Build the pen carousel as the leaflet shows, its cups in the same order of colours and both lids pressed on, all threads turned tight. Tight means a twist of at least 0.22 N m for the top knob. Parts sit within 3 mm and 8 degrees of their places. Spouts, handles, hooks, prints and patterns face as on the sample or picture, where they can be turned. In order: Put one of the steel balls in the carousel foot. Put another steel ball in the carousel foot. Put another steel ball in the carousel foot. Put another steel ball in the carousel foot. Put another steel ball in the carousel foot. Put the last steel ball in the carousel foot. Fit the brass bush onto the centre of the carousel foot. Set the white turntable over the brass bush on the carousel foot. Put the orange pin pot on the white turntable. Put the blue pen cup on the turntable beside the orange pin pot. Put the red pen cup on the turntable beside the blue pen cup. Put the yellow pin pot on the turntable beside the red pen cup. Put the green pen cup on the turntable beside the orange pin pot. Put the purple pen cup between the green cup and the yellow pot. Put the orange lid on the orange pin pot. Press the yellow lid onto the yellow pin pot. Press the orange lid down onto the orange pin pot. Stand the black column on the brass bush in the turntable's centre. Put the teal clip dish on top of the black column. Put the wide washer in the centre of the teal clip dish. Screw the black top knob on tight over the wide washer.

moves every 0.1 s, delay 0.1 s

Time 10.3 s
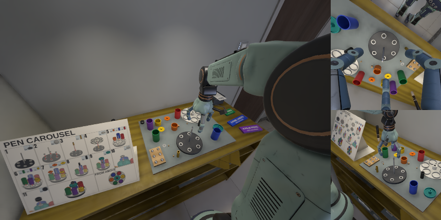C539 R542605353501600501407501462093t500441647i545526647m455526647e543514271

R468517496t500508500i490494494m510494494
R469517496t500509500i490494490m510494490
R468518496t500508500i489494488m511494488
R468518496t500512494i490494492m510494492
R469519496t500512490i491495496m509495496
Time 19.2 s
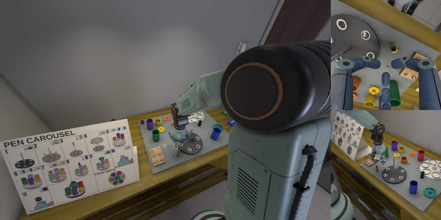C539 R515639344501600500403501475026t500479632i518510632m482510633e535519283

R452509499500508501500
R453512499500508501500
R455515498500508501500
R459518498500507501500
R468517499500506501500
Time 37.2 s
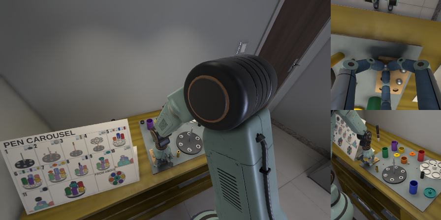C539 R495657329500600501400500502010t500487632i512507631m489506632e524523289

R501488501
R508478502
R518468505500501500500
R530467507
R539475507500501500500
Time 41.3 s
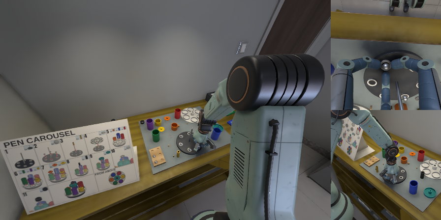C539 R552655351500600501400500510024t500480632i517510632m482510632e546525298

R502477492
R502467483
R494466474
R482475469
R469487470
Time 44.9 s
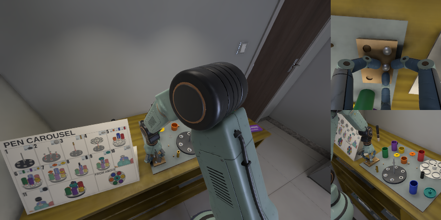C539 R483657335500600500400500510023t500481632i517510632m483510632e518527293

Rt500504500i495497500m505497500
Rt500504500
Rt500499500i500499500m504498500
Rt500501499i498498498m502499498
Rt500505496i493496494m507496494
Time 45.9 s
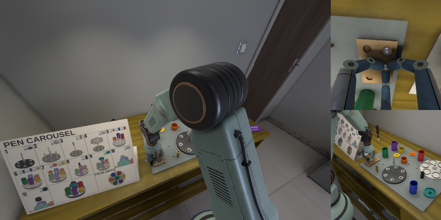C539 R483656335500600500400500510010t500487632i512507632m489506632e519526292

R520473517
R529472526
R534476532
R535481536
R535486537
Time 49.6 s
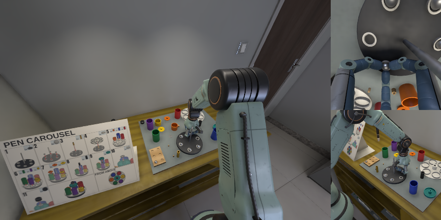C539 R543655376500600501400500510017t500483632i514508632m486508632e542535311

hold
R499497500
R499489500
R495479499
R487467497
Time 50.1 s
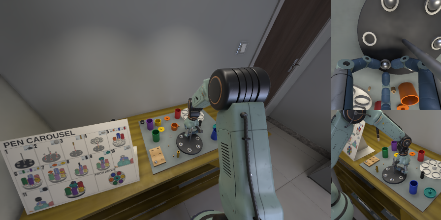C539 R542653376500600501400500510025t500480632i518510633m482510632e542534310

R477462495
R467467491
R459476486
R456485482
R456492479
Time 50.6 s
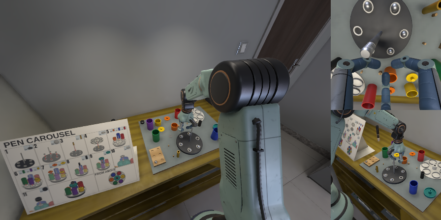C539 R528636372500600501400500510025t500480632i518510633m482510632e538526300

R457498475
R459503471
R461506468
R465509465
R469512462
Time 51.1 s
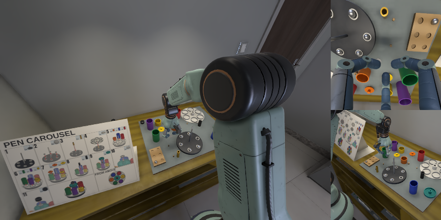C539 R505636358500600501400500510025t500480632i518510633m482510632e531523292

R472514460
R475516459
R478517459
R482518461
R487517468
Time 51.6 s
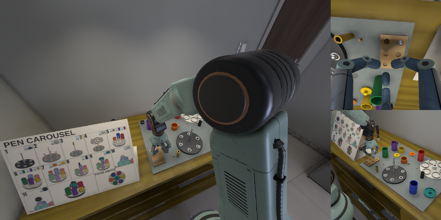C539 R490644336500600501400500510025t500480632i518510633m482510632e526521285

R493514479
R497510489
R499505496
R500501499500500500500
hold
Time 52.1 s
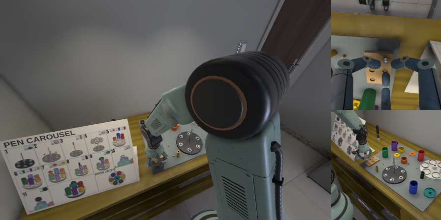C539 R486650326500600501400500510025t500480632i518510633m482510632e523521284

hold
R500505500
R500510500
R500512500
R500512500
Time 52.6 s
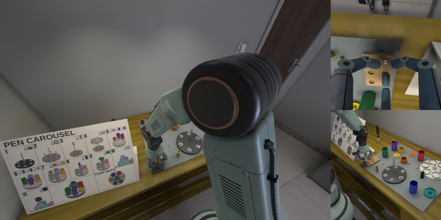C539 R486653326500600501400500510025t500480632i518510633m482510632e522522285

R500510500
R500508500
R500505500
hold
hold
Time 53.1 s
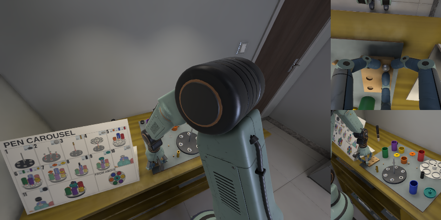C539 R486657326500600501400500510025t500480632i518510632m482510632e520524288

Rt500505500i496498500m504498500
hold
Rt500505500i496498500m504498500
Rt500504500i496498500m504498500
Ri496498500m504498500
Rt500499500i496498500m504498500
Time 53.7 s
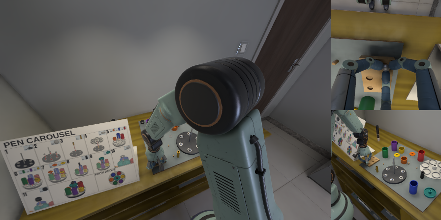C539 R486657326500600501400500510013t500486632i513507632m487508632e520524288

Rt500500499i498499499m502499499
Rt500505497i494497495m506496495
Rt500509494i489494491m510494491
Rt500509495i488494491m512493491
R501495500
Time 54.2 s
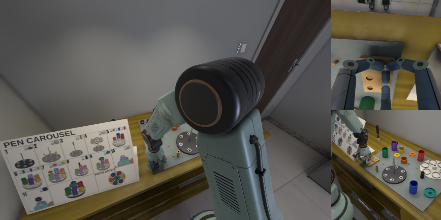C539 R486657326500600501400500510010t500487631i511506632m489507632e520524288

R502486500
R512476501i489493491
R527469501
R541469502
R549477503
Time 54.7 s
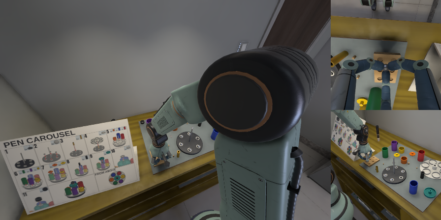C539 R495646326499600501400499510010t500487632i511506632m489507632e527519282

R553485505
R554491507
R554495509
R555497512
R555499515
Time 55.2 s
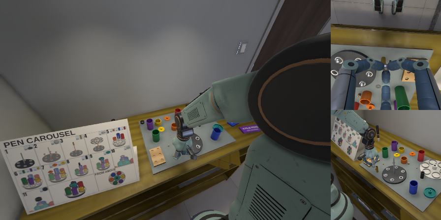C539 R523640330499600501400499509010t500487632i511506632m489507632e539515272

R554501518
R551504523
R548506529500500499500
R541509537
R531511544
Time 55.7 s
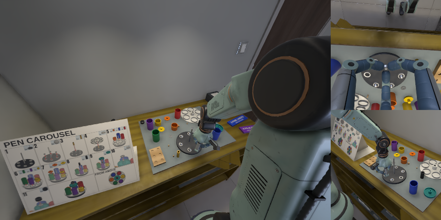C539 R550641342499600501400499509010t500487632i511506632m489507632e544516279

R517514547
R503515547
R496515539
R494513525
R495509512
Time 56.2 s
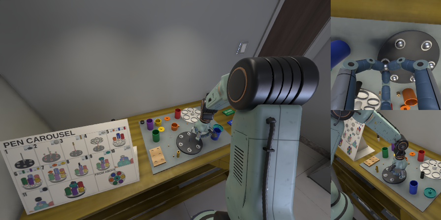C539 R555648365500600500400500509010t500487632i511506632m489507632e547527301

R498504504
hold
hold
R499504500
R499509500
R500511500
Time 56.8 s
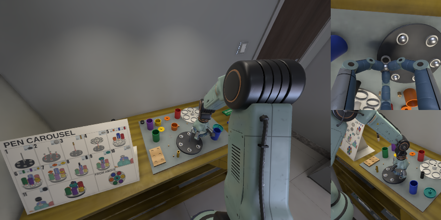C539 R555650366500600501400500509010t500487632i511506632m489507632e547528303

R500510500
R500509500
R500507500
R500504500
hold
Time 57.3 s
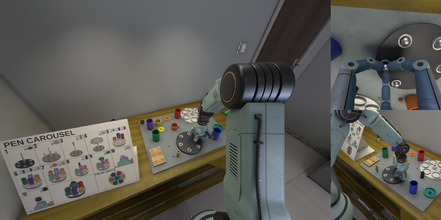C539 R555655366500600501400500509010t500487632i511506632m489507632e547530306

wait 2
Rt500504497i494496496m506496496
Rt500500501i499500500m501500500
Rt500498500i502501500m498501500
Rt500496500i504502500m496502500
Rt500489500i509506500m490505500
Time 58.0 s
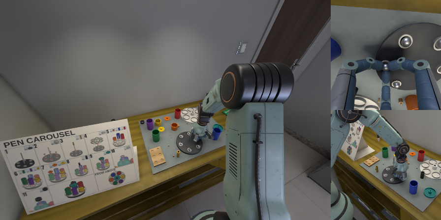C539 R555655366500600501400500509012t500486633i512507632m488507632e547530306

Ri509505500m491505500
hold
hold
hold
hold
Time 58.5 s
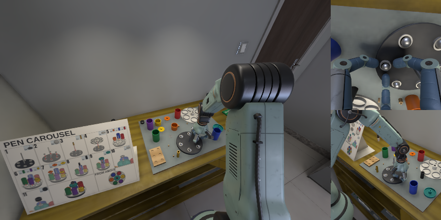C539 R555655366500600501400500509034t500475633i522512632m478512632e547530306

R500496500
R500488500
R501477506500499500500
R503468517500496500500
R501466528500493500500
R493472535500490500500
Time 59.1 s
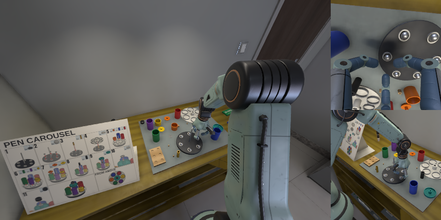C539 R555646370500600501400500507034t500475633i522512632m478513632e547528303

R480479533500488500500
R466486525500487500500
R456492513500488500500
R451497503500489500500
R451502495501489500500
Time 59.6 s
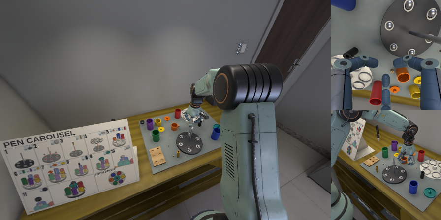C539 R542635383500600501401500486034t500475633i522512632m478513632e543531307

R452506489501490501500
R455511485500491501500
R459517483500491501500
R465525483500492500500
R475531486500494500500
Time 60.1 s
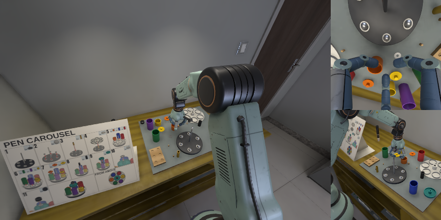C539 R517640378500600501405500467034t500475633i522512632m478513632e533531306

R484530491500496501500
R493522496
R498513498
R500506499500500500500
hold
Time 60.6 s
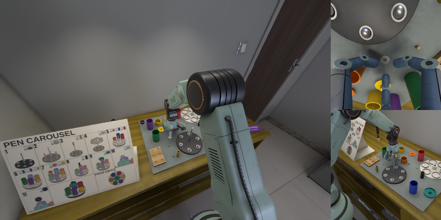C539 R509653373500600501408500462034t500475633i522512632m478513632e528535309

hold
R501504501
R502510502
R501512502
R500511501
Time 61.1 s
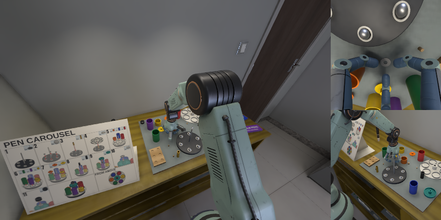C539 R510656374500600501408500462034t500475633i522512632m478513632e528536310

R500509500
R500508500
R500505500
hold
hold
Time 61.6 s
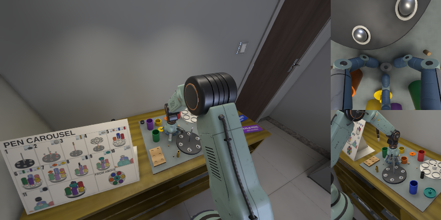C539 R509660374500600501408500462034t500475632i522512632m478513632e528538313

Rt500506500i496498500m504498500
hold
Rt500505500m504498500
Rt500503500i496498500m504498500
Rt500503500m504498500
Rt500503500i496498500m504498500
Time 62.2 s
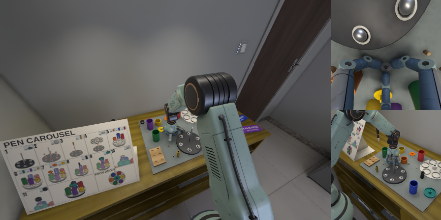C539 R509660374500600501408500462023t500482633i517510632m483510632e528538313

Rt500504500i496498500m504498500
Rt500504500i496498500m504498500
Rt500501499i498499499m502499499
Rt500503496i494496495m506496495
Rt500506494i490494492m510494492
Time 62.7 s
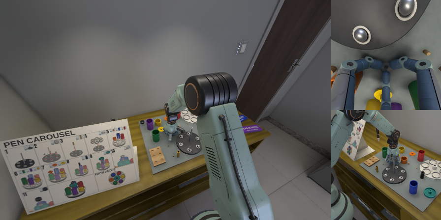C539 R509660374500600501408500462018t500483633i515508633m485508633e528538313

Rt500508495m511494492
R500499500t500508495
R500494500
R499487500
R493480499500497500500
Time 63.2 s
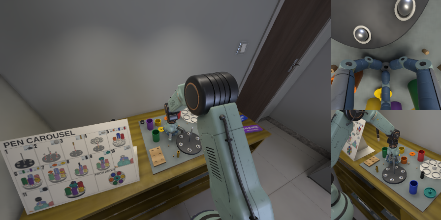C539 R509658374500600501408500462018t500483632i515508632m485508633e528538312

R486477498500494500500
R481488497500492500500
R479502497500491500500
R485510498500494500500
R493510499500497500500
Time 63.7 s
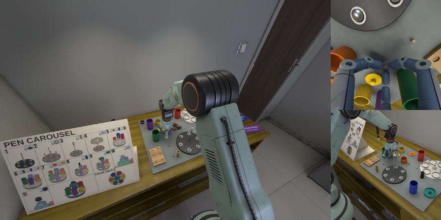C539 R501653373500600501413501450018t500483632i515508632m485508633e525536309

R498506500
hold
R500500500
hold
R500501500
R500505500
R501509500
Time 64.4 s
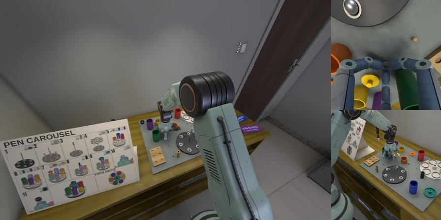C539 R500655373500600501414500449018t500483632i515508632m485508633e524537310

R501510500
R500508500
R500507500
R500505500
hold
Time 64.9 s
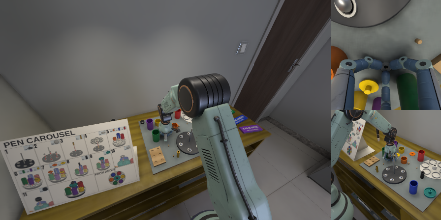C539 R500660373500600501414500449018t500483632i515508632m485508633e523539312

R500501500
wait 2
Rt500504498i495497497m506497497
Rt500500499i499500500m501500500
Rt500498500i502501500m498501500
Rt500495500i504502500m496502500
Rt500489500i510506500m490506500
Rt500488502i511507500m489507500
Rt500490501i510506500m490507500
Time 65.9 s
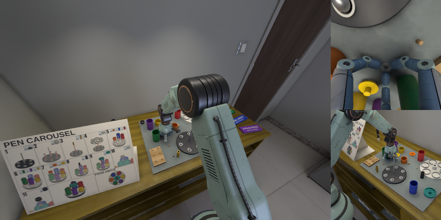C539 R500660373500600501414500449031t500476632i520512632m480511632e523539312

Rt500493501i507505500m493504500
Rt500494502i500500501m500499500
R500500500t500501500i493496498m507496498
R500497500t500506499i488493496m512493496
R500492500t500508498i488493495m512494495
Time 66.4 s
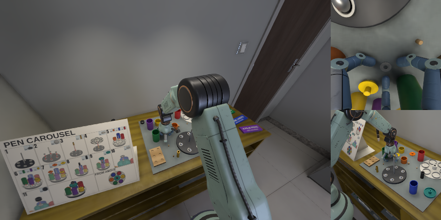C539 R500660373500600501414501449044t500469633i525515632m475514632e523539312

R500482500t500501500i503502502m497502502
R500472500i507504504
R500467500
R500467501
R500473501
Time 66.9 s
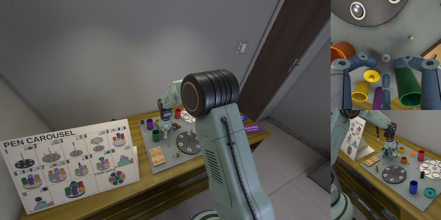C539 R500649373500600502414501449038t500472632i523514632m477513632e525534307

R500482500
R500491500499500500500
hold
R500499500
hold
